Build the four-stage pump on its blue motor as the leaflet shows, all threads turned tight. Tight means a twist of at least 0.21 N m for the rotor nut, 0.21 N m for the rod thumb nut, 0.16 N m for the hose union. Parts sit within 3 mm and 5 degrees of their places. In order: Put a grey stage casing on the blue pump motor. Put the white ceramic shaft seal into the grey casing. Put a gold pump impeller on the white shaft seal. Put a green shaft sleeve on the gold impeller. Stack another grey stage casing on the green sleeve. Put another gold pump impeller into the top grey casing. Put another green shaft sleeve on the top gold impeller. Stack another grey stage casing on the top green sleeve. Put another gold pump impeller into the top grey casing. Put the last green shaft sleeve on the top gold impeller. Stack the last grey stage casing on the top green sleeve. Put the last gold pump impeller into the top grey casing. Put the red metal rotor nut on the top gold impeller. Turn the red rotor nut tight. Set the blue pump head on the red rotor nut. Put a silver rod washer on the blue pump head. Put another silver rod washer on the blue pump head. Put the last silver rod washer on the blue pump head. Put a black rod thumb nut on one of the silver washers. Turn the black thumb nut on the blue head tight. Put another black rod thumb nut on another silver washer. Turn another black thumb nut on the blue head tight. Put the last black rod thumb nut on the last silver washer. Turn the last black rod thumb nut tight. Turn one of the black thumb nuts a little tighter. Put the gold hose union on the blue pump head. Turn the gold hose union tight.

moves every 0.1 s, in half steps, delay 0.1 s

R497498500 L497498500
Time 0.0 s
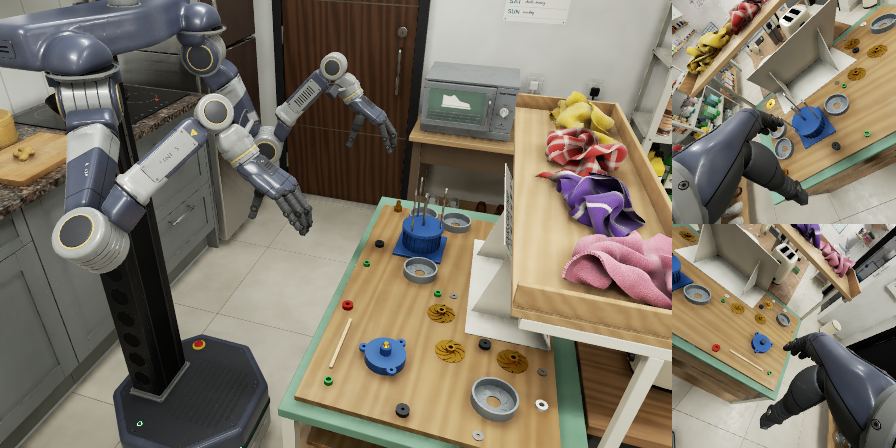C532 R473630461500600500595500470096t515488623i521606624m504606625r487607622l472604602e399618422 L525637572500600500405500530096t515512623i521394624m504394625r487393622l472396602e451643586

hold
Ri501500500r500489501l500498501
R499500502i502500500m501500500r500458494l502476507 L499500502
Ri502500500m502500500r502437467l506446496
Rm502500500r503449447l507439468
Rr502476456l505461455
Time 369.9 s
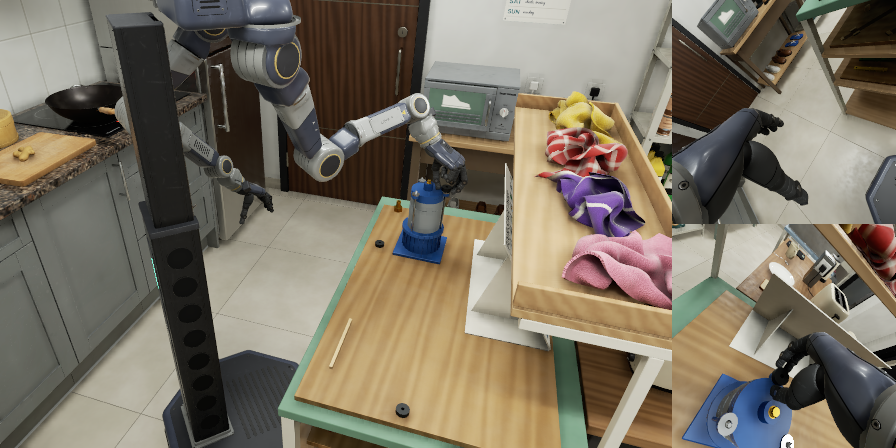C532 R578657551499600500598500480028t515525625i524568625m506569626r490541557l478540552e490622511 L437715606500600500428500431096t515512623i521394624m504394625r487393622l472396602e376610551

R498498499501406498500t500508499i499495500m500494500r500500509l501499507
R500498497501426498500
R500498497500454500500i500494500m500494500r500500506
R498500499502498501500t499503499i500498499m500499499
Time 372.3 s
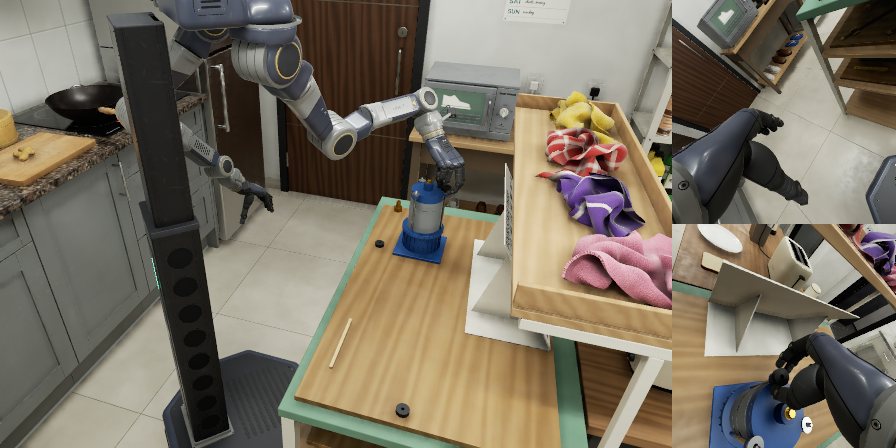C532 R578657551500600500575500434027t515526625i524568626m506568626r491541558l478540552e495615521 L437715607500600500428500431096t515512623i521394624m504394625r487393622l472396602e376610551

R497498497500394500500r500500502l501500502
R500498497500392500500r500499504l500500503
R500500497500394500500i499499500
R500498497501396498500r500498503e503518443
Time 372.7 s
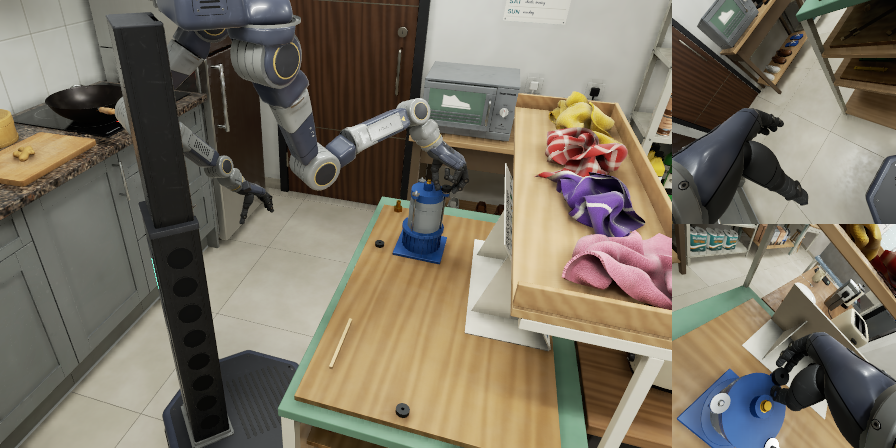C532 R578657551499600500600501508028t515525625i524569626m506568626r491540561l478539555e488624506 L437715606500600500428500431096t515512623i521394624m504394625r487393622l472396602e376611551

R501498498501394498500r500500502l500500502e529508436
R500500497500394500500r500500502e549498439
R498502496502396501500r500500502
R500500497502396501500r500500502l500500502
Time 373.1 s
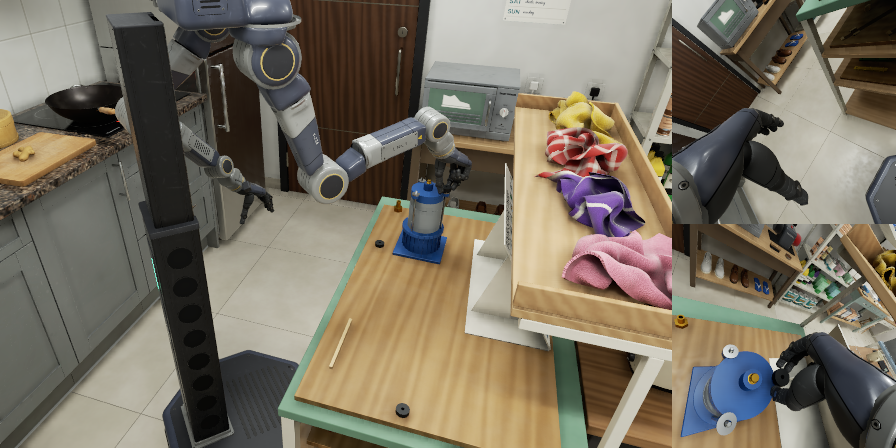C532 R578657551500600499564500577028t515525625i523568626m506568626r491540564l478539557e497624495 L437715606500600500428500431096t515512623i521394624m504394625r487393622l472396602e376611551

R498498499502394501500
R500498497502396501500r499501502l501500502
R500496497502412501500
R500496497500434500500
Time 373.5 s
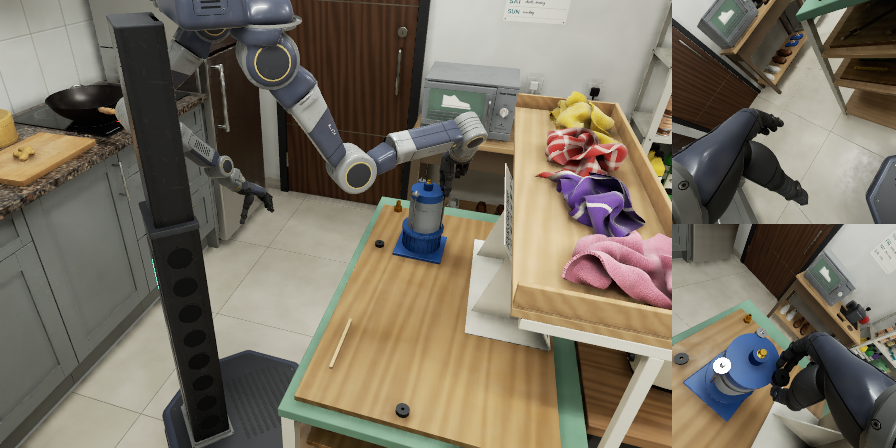C532 R578657551500600500495500600028t515525625i523568626m506568626r490540566l479539559e513615496 L437715607500600500428500431096t515512623i521394624m504394625r487393622l472396602e376610551

R498498496500464500500
hold
hold
Rt500506500i500495500m500495500
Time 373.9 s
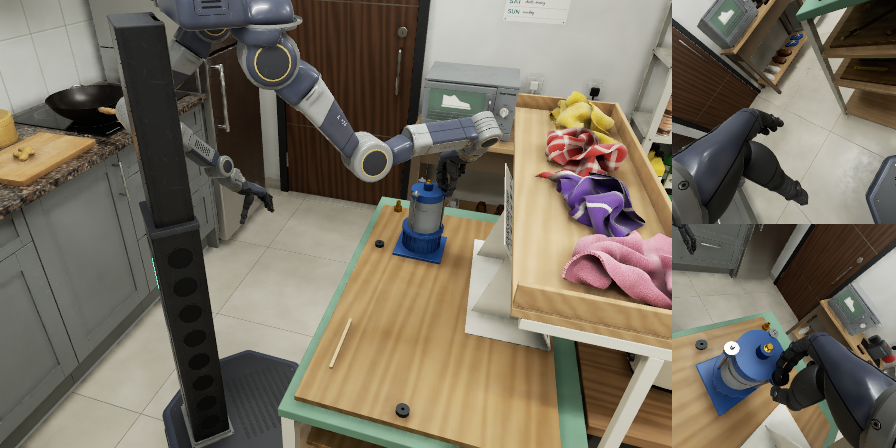C532 R578657551500600500479500598028t515525625i523568626m506568626r490540566l479539559e517611496 L437715606500600500428500431096t515512623i521394624m504394625r487393622l472396602e376610551

R498498499500500500500i500494500m500494500
Rt500506500i500494500m500494500
Rt500503499i500498499m500498499
R498500499500504500500t500506498i500497498m500498498r500500498l500500499
R498500499500526500500i500498499r500500497l500500498
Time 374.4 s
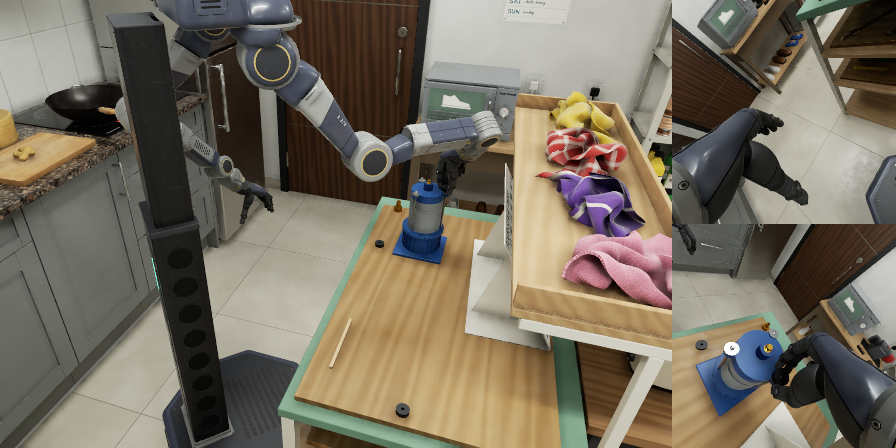C532 R578657551500600500479500598022t515528625i524564626m506565626r490540566l479539559e517611496 L437715606500600500428500431096t515512623i521394624m504394625r487393622l472396602e376610551

R500498500500552500500l500500497
R497498500500562500500t501505499r500501498
R497498500500564500500
R500498500500564500500
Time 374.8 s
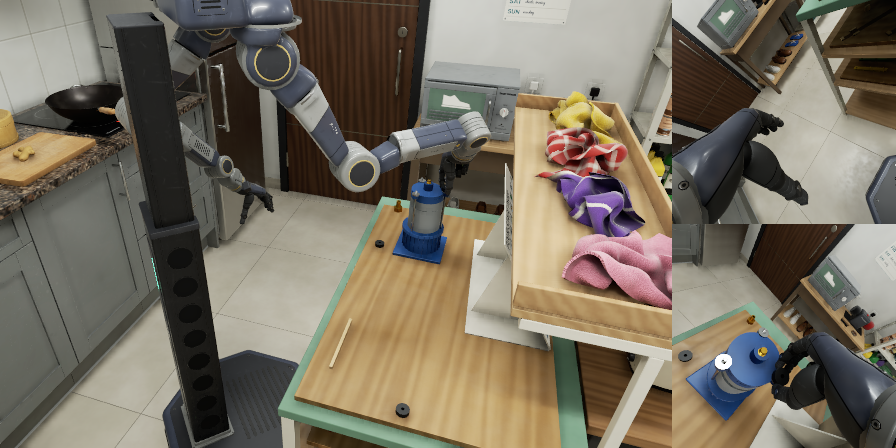C532 R578657551500600500511500599021t514528625i524564626m506565625r490540563l479540557e509617495 L437715606500600500428500431096t515512623i521394624m504394625r487393622l472396602e376610551

R500498500500564500500
R498498499500562500500
R498498499498562499500
R498498499498564499500
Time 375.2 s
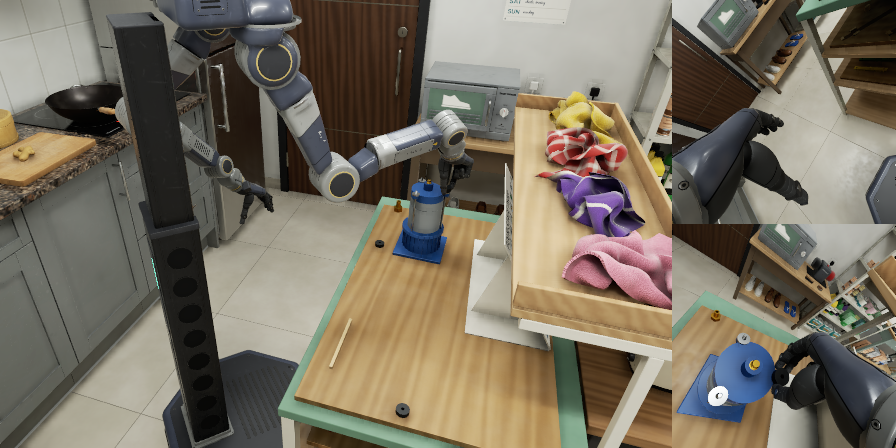C532 R578657551499600500560500580021t514528625i524564626m506566625r490541563l479540556e497624495 L437715607500600500428500431096t515512623i521394624m504394625r487393622l472396602e376610551

R498498499501564498500
R498498499501564498500
R498498499500564500500
R498500499500564500500
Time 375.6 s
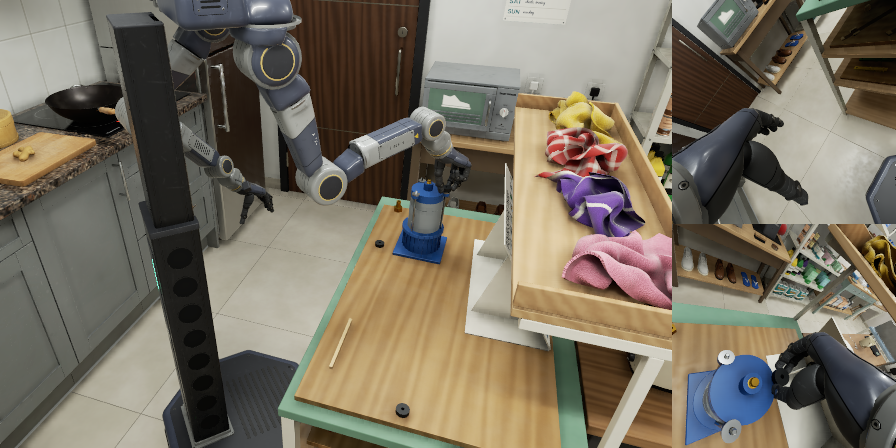C532 R578657551500600500591500542021t514529625i524564626m506566625r490541563l479540556e492626497 L437715607500600500428500431096t515512623i521394624m504394625r487393622l472396602e376610551

R500500497500564500500
R500498497500564500500t503505499i499498499m500496499r500500499
R500498497500564500500
R500500497500564500500
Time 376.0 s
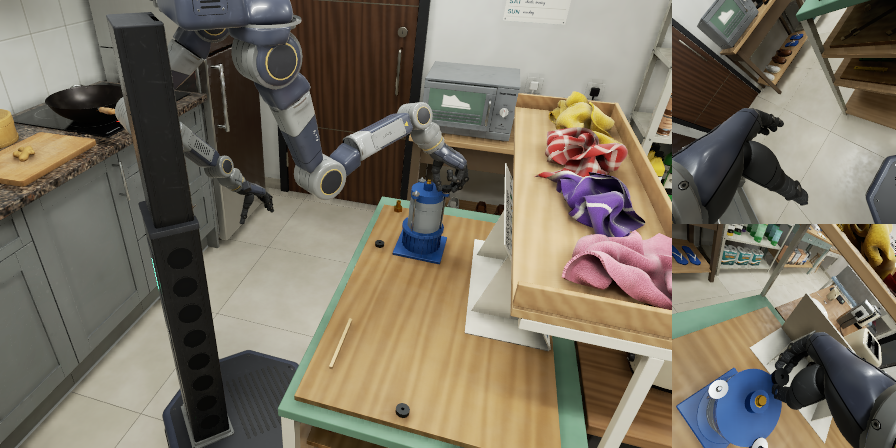C532 R578657551500600500600500496021t514529624i524564625m506566625r490541562l479540556e493624503 L437715607500600500428500431096t515512623i521394624m504394625r487393622l472396602e376610551

R498498499500564500500
R497498497500564500500
R498500496500564500500
R498498499500564500500i499496500m500498500
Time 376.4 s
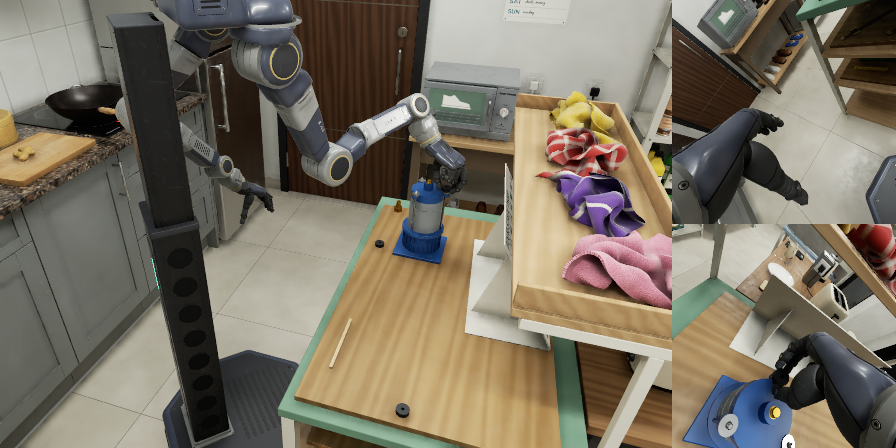C532 R578657551500600500586500450021t514528625i524564625m506564625r490541562l479539556e498618512 L437715607500600500428500431096t515512623i521394624m504394625r487393622l472396602e376610551

R500498500500564500500
R500500500502564501500
R500498500502560501500
R500498500500538500500
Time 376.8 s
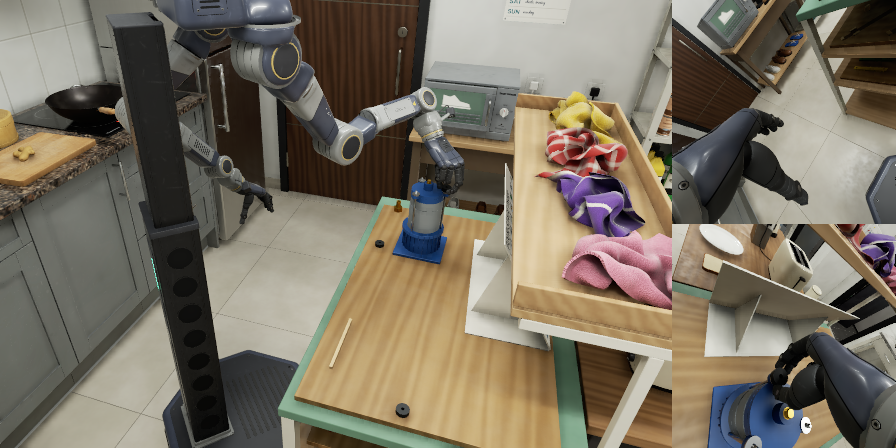C532 R578657551500600500553500415021t512528624i524564626m507564626r490541562l479539556e505607523 L437715607500600500428500431096t515512623i521394624m504394625r487393622l472396602e376611551

hold
hold
hold
Rt502503499i500499499m500499499
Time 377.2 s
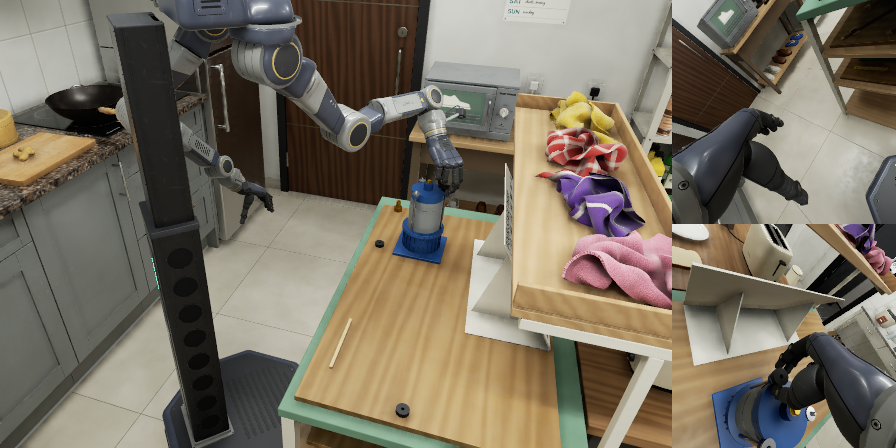C532 R578657551500600500543500410022t514528625i524564626m507565626r490541562l479539556e506606524 L437715607500600500428500431096t515512623i521394624m504394625r487393622l472396602e376610551

Rt499500500i500499500m500499500
R498500499500498500500t498499500i500502500m500502500
R498500499500496500500t499497500i500503500m500503500
Rt499496500i500504500m500504500
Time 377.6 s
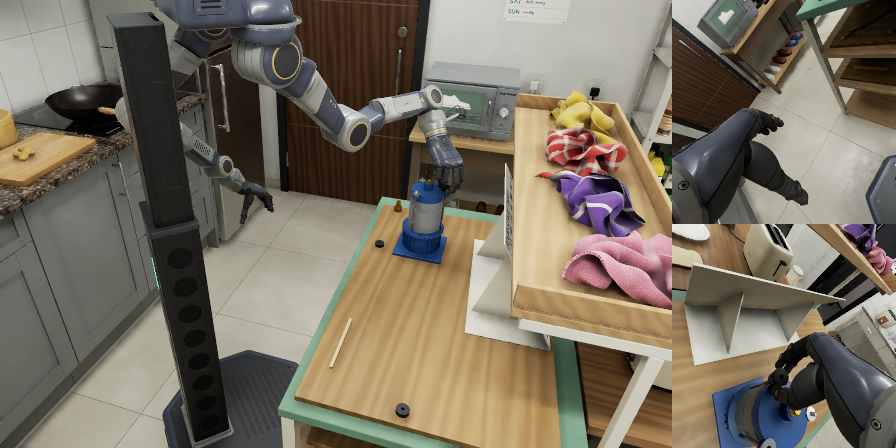C532 R578657551500600500544500410024t513527625i524565626m507566626r490541562l479539556e506606524 L437715607500600500428500431096t515512623i521394624m504394625r487393622l472396602e376610551

R497498497502498501500t500495500i500507500m500505500r500500501l500500501
Rt501497500i500505500r500500502l500500502
Rt502499500
Ri500500499r500500502l500500502
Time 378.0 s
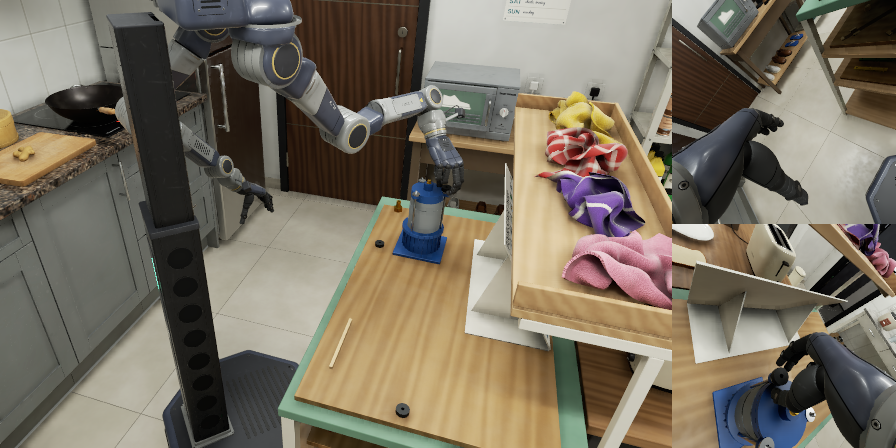C532 R578657551499600500546500411034t513522625i524571626m507571626r490541563l478539557e506606523 L437715607500600500428500431096t515512623i521394624m504394625r487393622l472396602e376610551

Rr500500502
hold
R500486497m500499499l501500501
R500472497
R496462492500498500500
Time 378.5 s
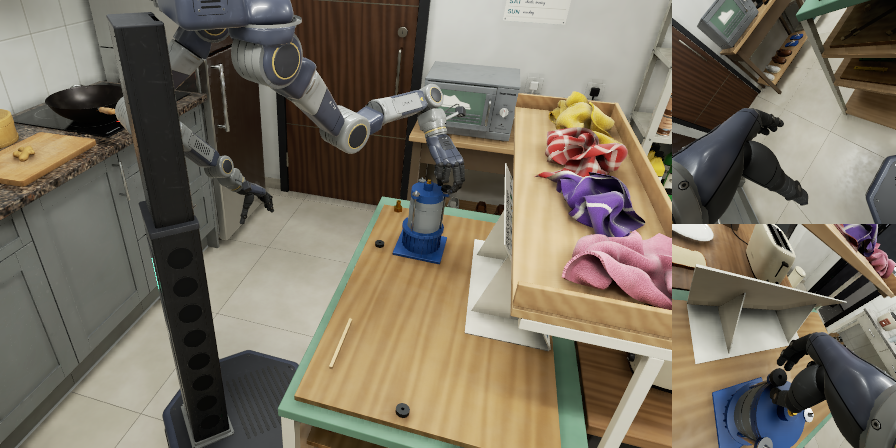C532 R578654551500600500546501411034t514522625i524571625m507571625r490541566l479539559e506606523 L437715607500600500428500431096t515512623i521394624m504394625r487393622l472396602e376610551

R493460484500494500500t501501500
R487474459500486500500r500499500
R480492432500478500500
R472500410500472500500
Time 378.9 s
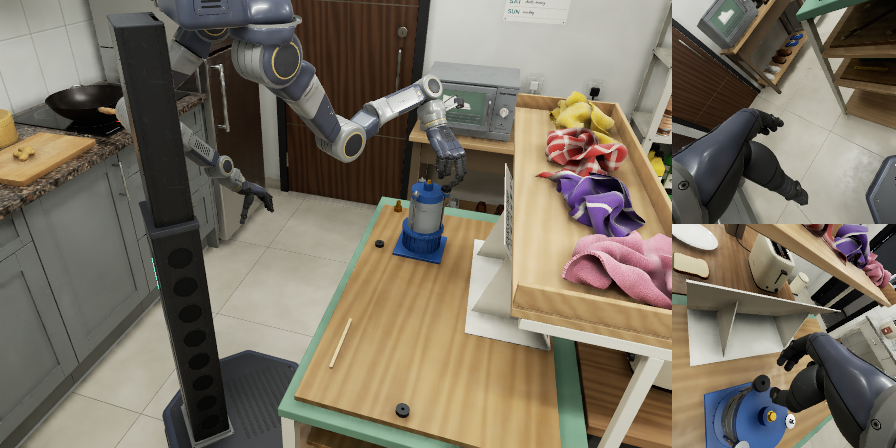C532 R575649543500600500554501416033t515523625i524571625m507570625r490540566l479539560e501614516 L437715607500600500428500431096t515512623i521394624m504394625r487393622l472396602e376610551

R470502401500466500500
R468504397500464500500
R469508398500464500500
R470514401500466500500
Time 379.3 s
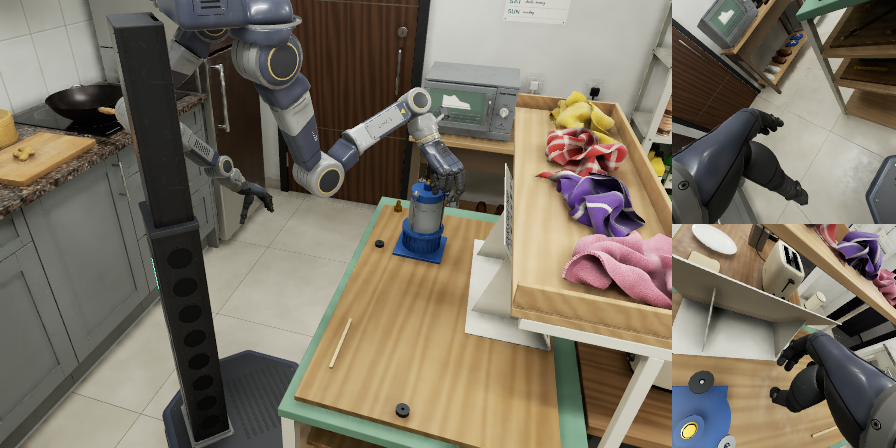C532 R570650524499600501572501431033t515523625i524571625m507570625r490540566l479539560e491624502 L437715606500600500428500431096t515512623i521394624m504394625r487393622l472396602e376610551

R471520402500466500500
R472528405498464499500
R472534405498464499500
R472538405500464500500
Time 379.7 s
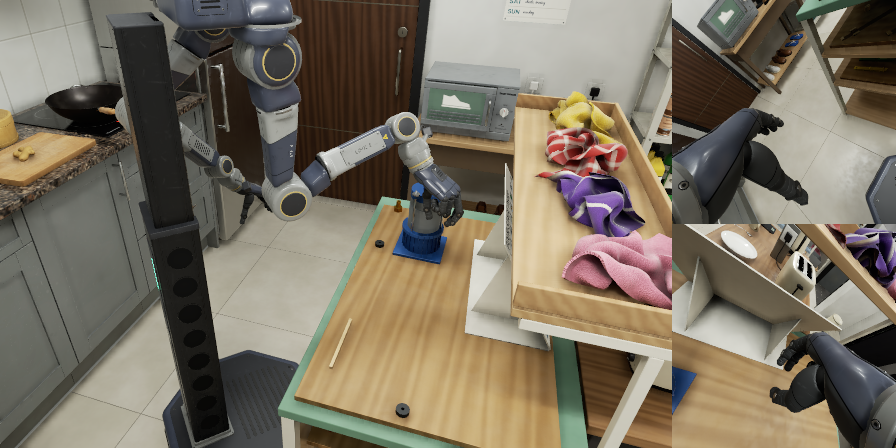C532 R563656500499600500590501456033t515523625i524571625m507570625r490540566l479539560e470631484 L437715606500600500428500431096t515512623i521394624m504394625r487393622l472396602e376611551

R472540405500466500500
R470542406501466498500
R472542408501464498500
R472542408498464499500
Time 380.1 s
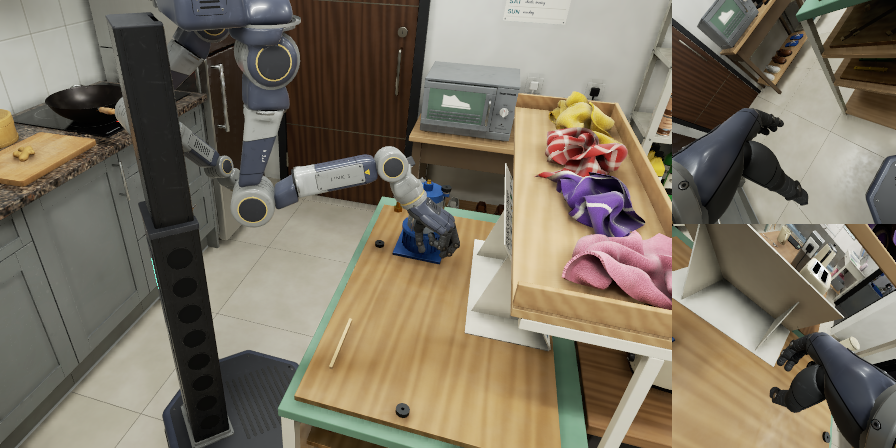C532 R556665479499600501598501481033t515523625i524571625m507570625r490540566l479539560e455629480 L437715606500600500428500431096t515512623i521394624m504394625r487393622l472396602e376611551

R472542408498464499500
R472542408500464500500
R472542405500464500500
R473542406498464499500
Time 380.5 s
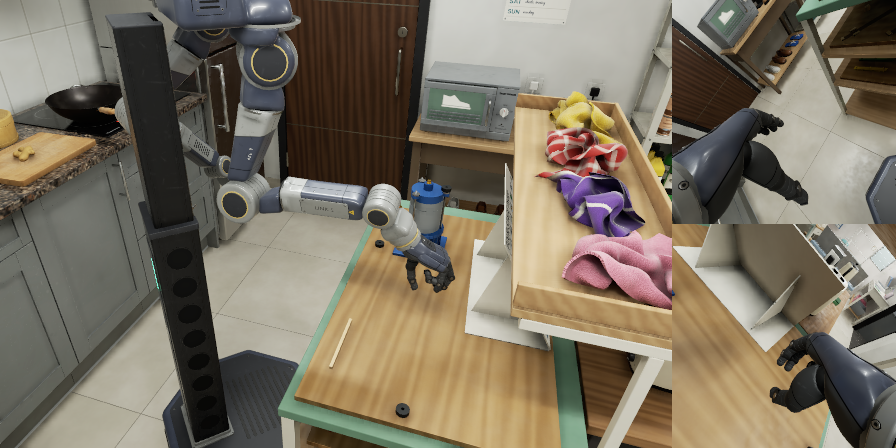C532 R550675458499600501600501508033t515523625i524571625m507570625r490540566l479539560e454629483 L437715606500600500428500431096t515512623i521394624m504394625r487393622l472396602e376611551

R473542409498464499500
R473542409499462502500
R473540409499462502500
R473540409498462499500
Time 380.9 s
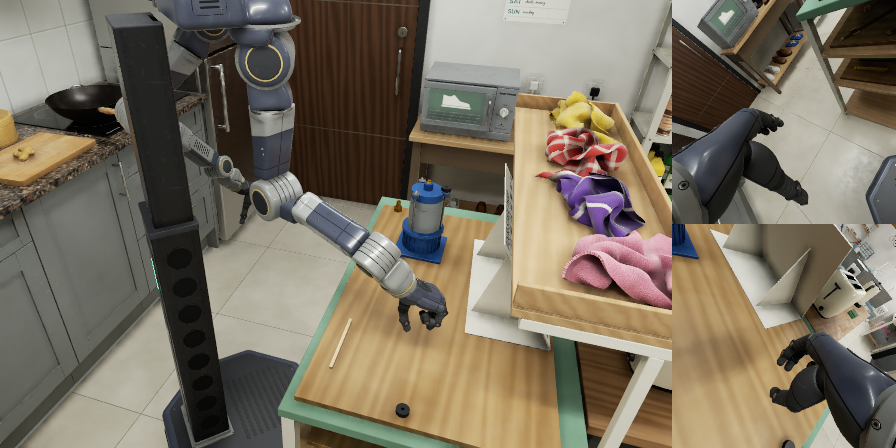C532 R544684438499600501594500534033t515523625i524571625m507570625r490540566l479539560e477630486 L437715606500600500428500431096t515512623i521394624m504394625r487393622l472396602e376611551

R472542408498464499500
R472540408499464502500
R471538409499464502500
R475536420498468499500
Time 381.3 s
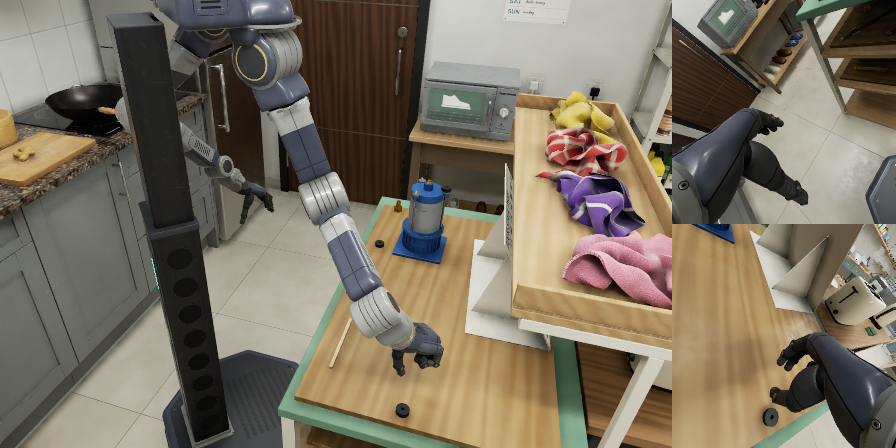C532 R539693418500600501581499558033t515523625i524571625m507570625r490540566l479539560e498623468 L437715606500600500428500431096t515512623i521394624m504394625r487393622l472396602e376611551

R478532438498476499500
R485528467499486502500
R493524489
R497514500
